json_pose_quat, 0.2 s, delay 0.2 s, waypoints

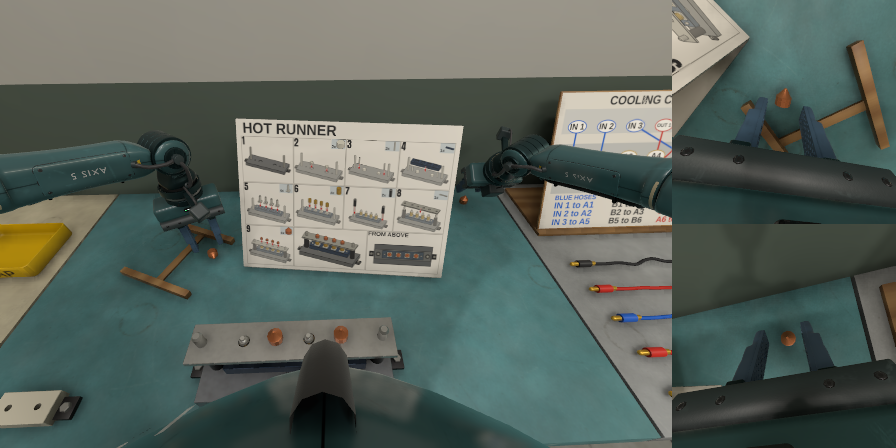R 675 -364 53, 59 0 -81, 1 -100 0, 39. L 515 260 49, -6 -2 -100, -44 90 0, 39. Base. Camera 110 -2 504, 70 -2 -71, -3 -100 0
{"right": {"position": [0.675, -0.364, 0.053], "rotation": [0.001, -0.951, -0.004, -0.309], "gripper": 0.039}, "left": {"position": [0.515, 0.260, 0.049], "rotation": [0.031, 0.223, -0.974, 0.005], "gripper": 0.039}, "base": [0.000, 0.000, 0.000]}

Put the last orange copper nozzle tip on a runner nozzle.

{"right": {"position": [0.676, -0.364, 0.053]}, "left": {"position": [0.511, 0.259, 0.053], "rotation": [-0.113, 0.222, -0.968, -0.030]}}
